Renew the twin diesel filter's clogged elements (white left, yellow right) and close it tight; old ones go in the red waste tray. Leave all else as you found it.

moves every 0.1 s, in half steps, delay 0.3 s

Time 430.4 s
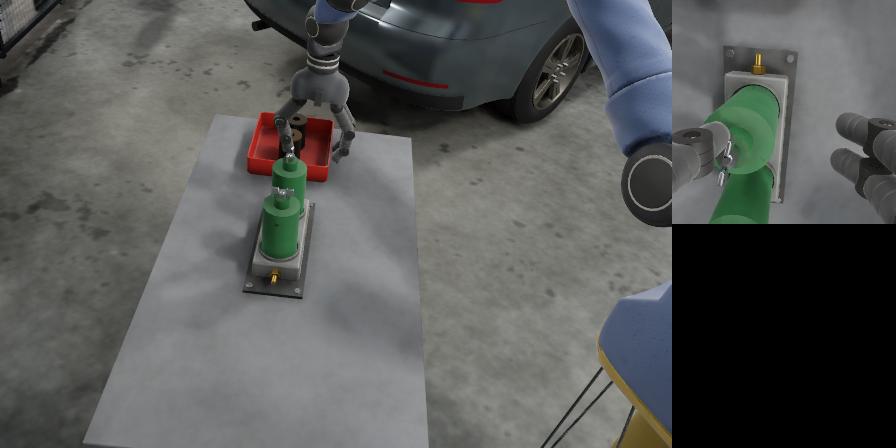C540 R507678519499600499600501496079t500447677i515549678m485548679e606558556

hold
Rt500501500
R503496496t500504497i500496496m500496496
R491506485500510500500t500510490i500488484m500488484
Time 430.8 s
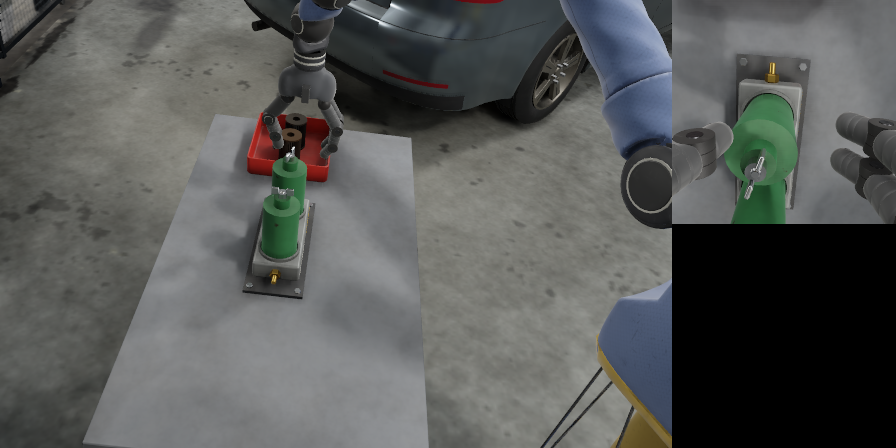C540 R501679521501600500600499496076t500450677i515548678m485548679e601558554

R479516470500522500500t500512485i500487483m500488484
R475520465500526500500t500512485i500489486m500489486
R478516466501526502500t500509490i500490494m500490494
R489508476499526503500t500505496i500490499m500490498
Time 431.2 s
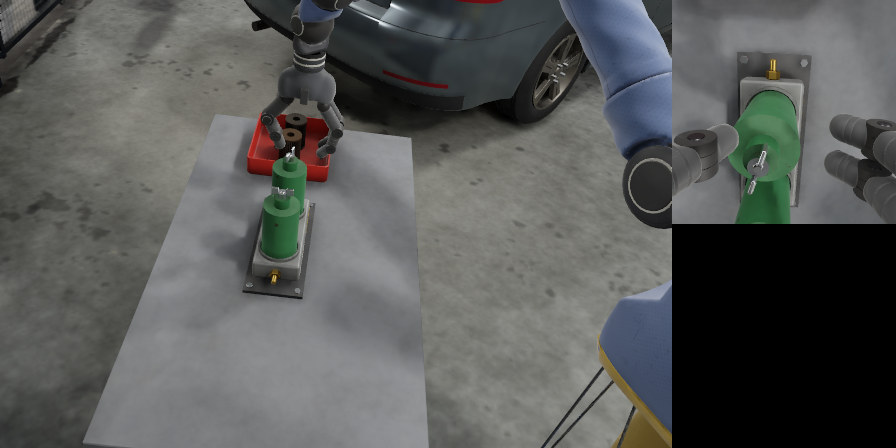C540 R500679519500600500600500491059t500457671i515539669m485539669e600559554

R500500491498524501500t500503499i500493500m500494500
R504494498498514501500t500504500i500495500m500495500
Rt500505501i500496500m500495500
Rt500507501
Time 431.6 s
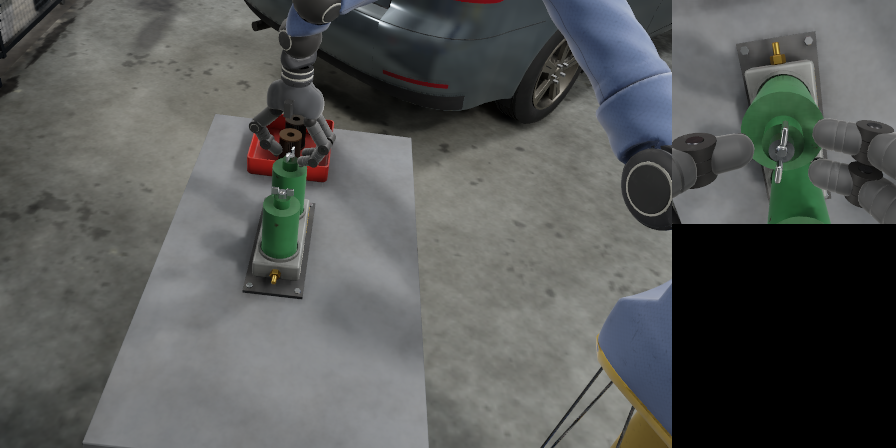C540 R496683514500600500596500471036t500468658i515527660m485527660e593563554

Rt500502499i500499499m500500499
Rt500504499i500498499m500498499
Rt500499500i500499500m500499500
Rt500501500i500498500m500497500
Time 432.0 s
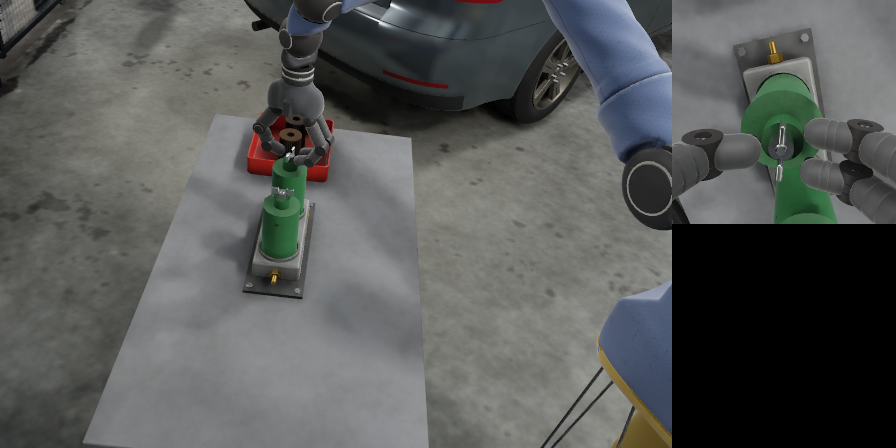C540 R496683514500600499595500468026t500474659i515522660m485522660e593564554

Rt500502500i500500501m500500501
R502498499t500503499i500499499m500499499
R502500499t500502500i500501500m500501500
hold
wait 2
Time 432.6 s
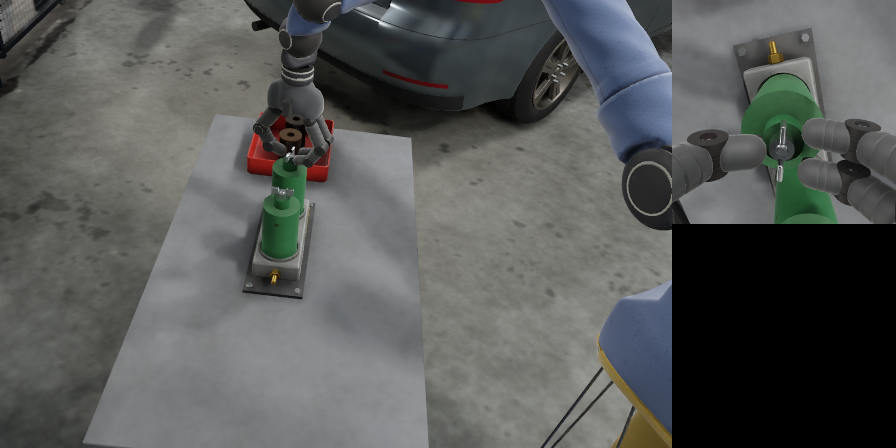C540 R496683514500600499595500468021t500477658i515521660m485521660e593564554

Rt500505500i500495500m500495500
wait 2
Rt500498500i500495500m500495500
Ri500495500m500495500
hold
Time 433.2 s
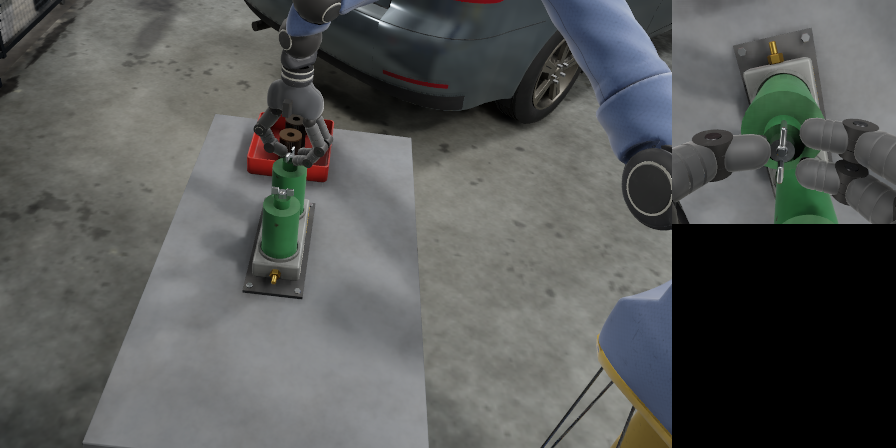C540 R496683514500600499595500468016t500480659i515519660m485518660e593564554

Ri500495500m500495500
Ri500495500m500495500
Rm500495500
Rt500502500i500501500m500501500
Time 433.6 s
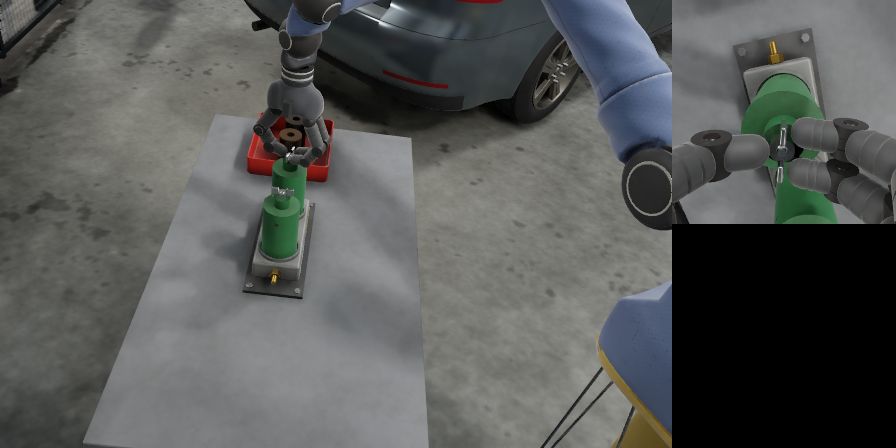C540 R496683514500600499595500468012t500478659i515513660m485513660e593564554

Rt500507498i500498498m500498498
Rt500511495i500494496m500494496
Rt500514492i500490494m500489494
Rt500511494i500491495m500491495
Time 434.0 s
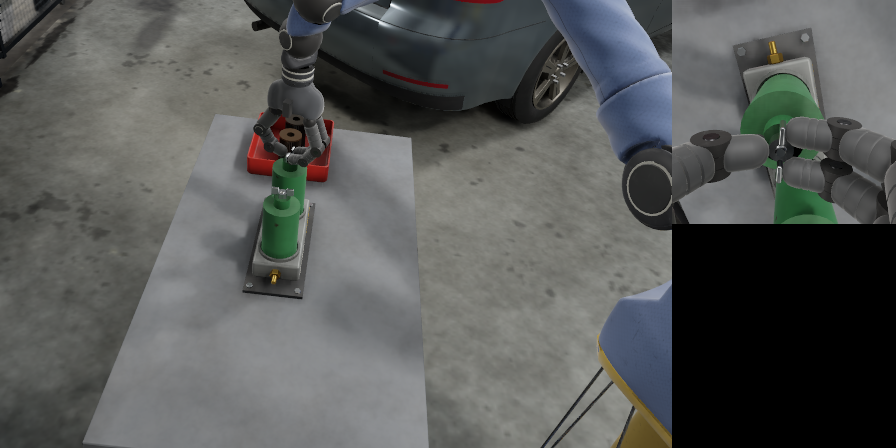C540 R496683514500600499595500468009t500479659i515510660m485510660e593564554

R504496498500516500500t500509496i500492496m500492496
R504496498500542500500
R504496498500560500500i500493497e497500497
R504496498500566500500e494484487
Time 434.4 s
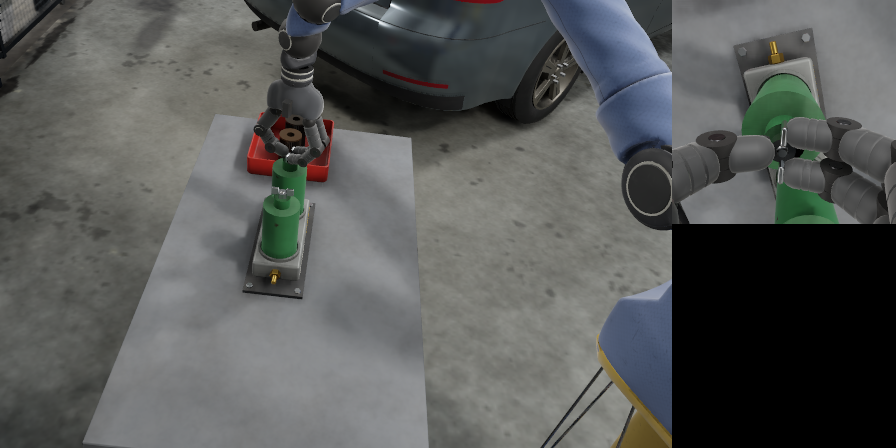C540 R496683514500600499594500466005t500482658i515509659m485509659e593564554

R504496498500566500500i500492496m500490495
R502496499500566500500t500511494m500489494
R503498501498566501500t500511495m500489494e495520509
R503498501498566501500t500511494e496490491
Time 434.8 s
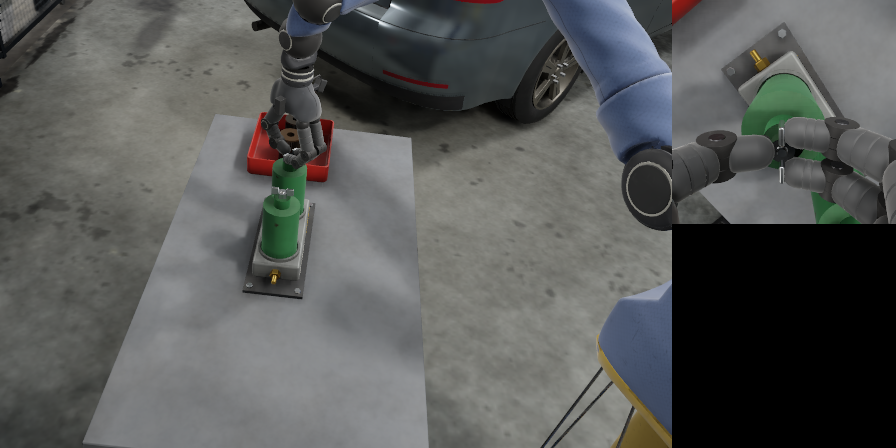C540 R496683514500600500571500429005t500482658i515508659m485510660e593563554

R503498501500568500500t500512493i500492495m500486492
R504498498500568500500t500512493m500484491e493512503
R503498501498566501500
R503498501498566501500i500494496e496504500
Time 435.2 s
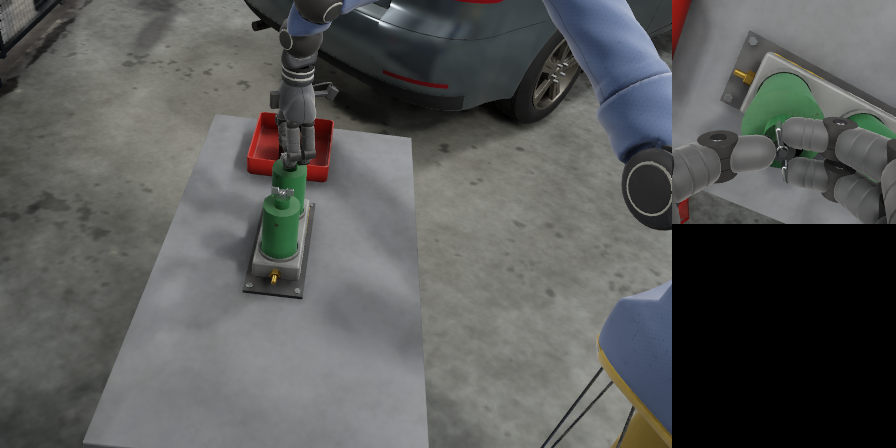C540 R496683514499600500529500404004t500483658i515507659m485512661e594564554

R503498501499568498500e493490490
R503498501499568498500i500496498m500483491
R501500502498558501500
R502500504498542501500i500499499m500481489e495518509
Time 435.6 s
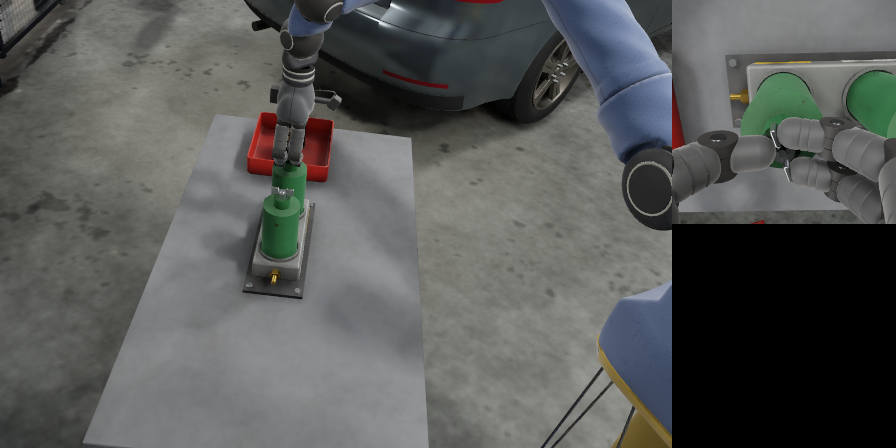C540 R496683513499600500480500402004t500483658i515505658m485515662e594564555

R502502504500530500500
R501502502500526500500
R502496499500492500500i500500501
hold
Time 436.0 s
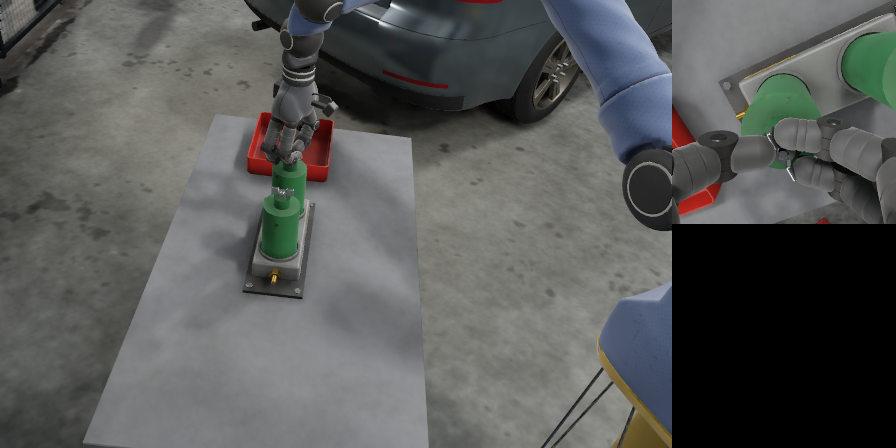C540 R496683513499600500447500415005t500483658i515503657m485517663e593565555

Rm500476486
hold
hold
Rt500507497m500485492
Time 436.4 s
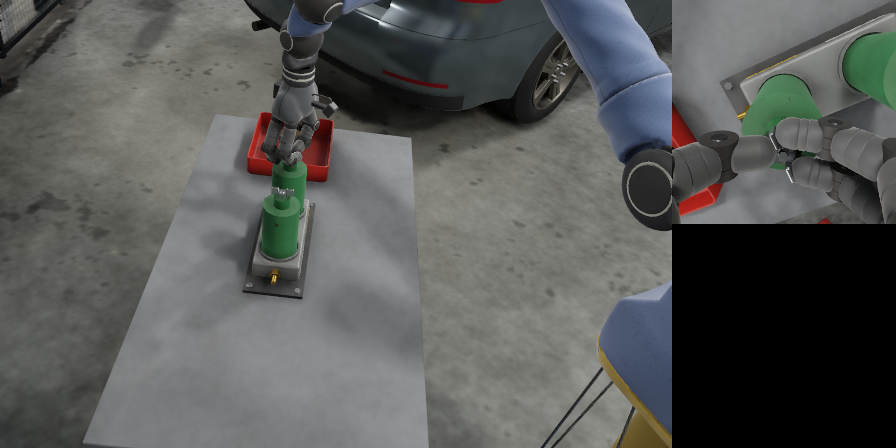C540 R496683513500600501448500414004t500483658i515504658m485516662e593564554

R502494499t500501499m500497499
R502492499t500499500i500501500m500501500
R502488499498502501500t500497500i500503500m500503500
R503464501t500496500i500505500m500503499
R504438500498500501500t500494500i500510501m500505499e517454479
R510418498t500487500i500520501m500512497e524426462
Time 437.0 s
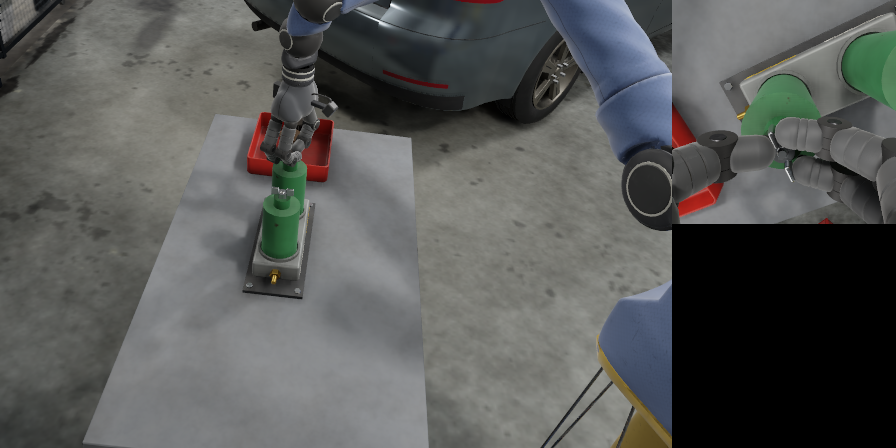C540 R496682513500600500448500415006t500482658i515504658m485517663e593564554

R518408496t500483504i500527504m500518501e529434467
R536408497t500481513i500531516m500523514e543454484
R556412496t500475518i500528518m500524517e560462496
R563430497t500472514i500528514m500519511e562452487
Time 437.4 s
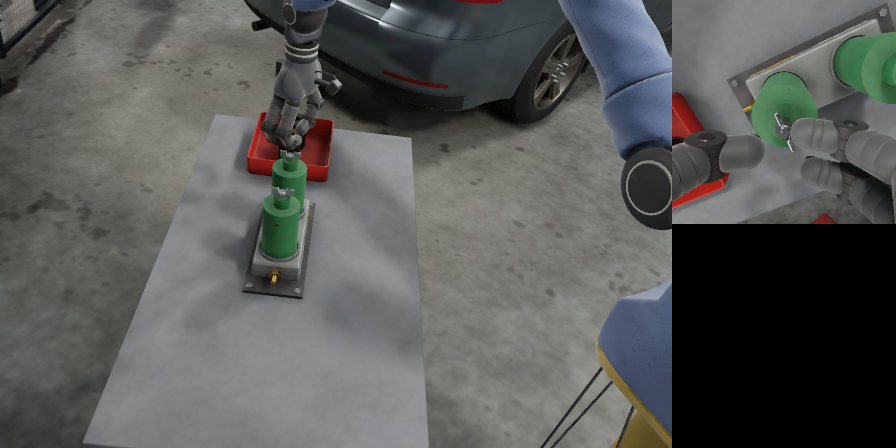C540 R497669513499600500448499415027t500472658i515518659m485525661e598555550

R556448496t500482506m500514504e554446473
R537468494t500493501i500510501m500510501e530466479
R515486495t500500499m500506501
Rt500500499
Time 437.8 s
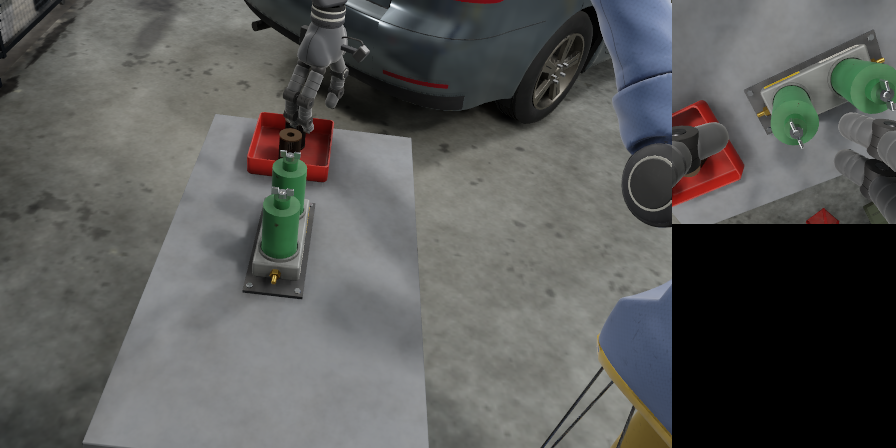C540 R508652513499600499448499415089t500442677i515554678m485553677e611543547

hold
hold
hold
hold
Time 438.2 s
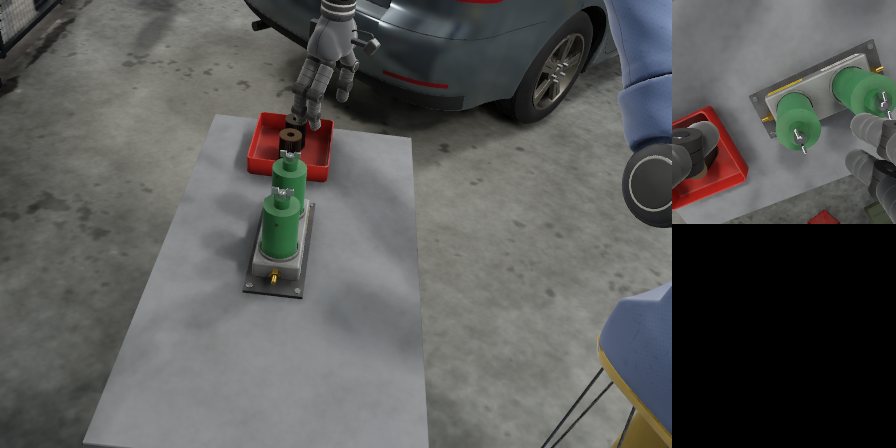C540 R511650512499600499448499415099t500439676i515560678m485560678e616539544

hold
hold
hold
hold
hold
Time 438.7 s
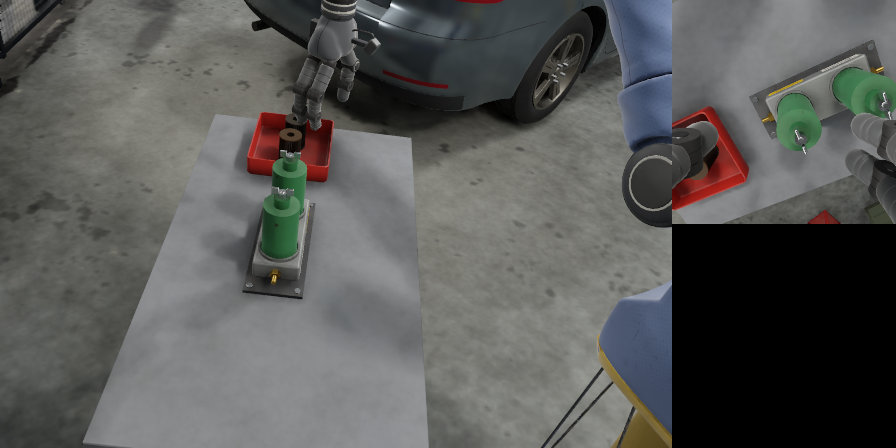C540 R511650512500600499448499415100t500438676i515560678m485560678e616539544

hold
hold
hold
hold
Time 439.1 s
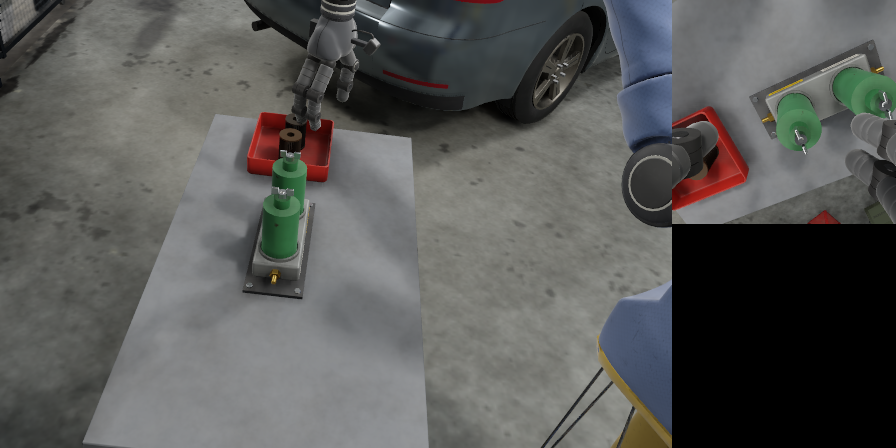C540 R511650512500600499448499415100t500438676i515560678m485560678e616539544

hold
hold
hold
hold
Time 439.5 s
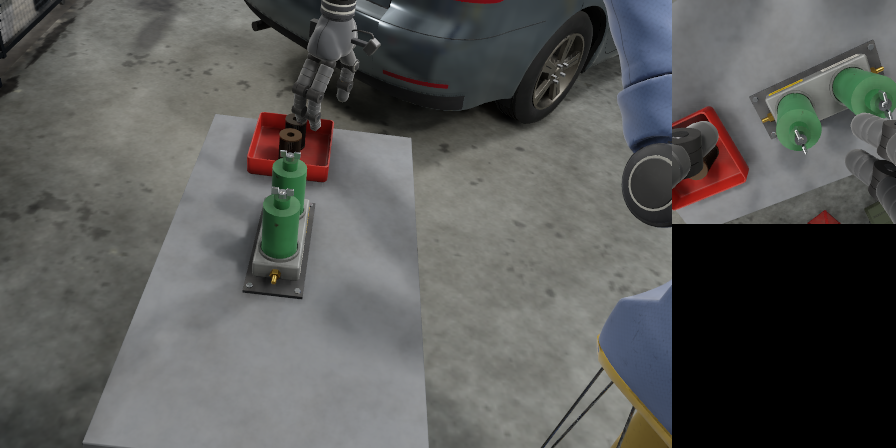C540 R511650512500600499448499415100t500438676i515560678m485560678e616539544

done
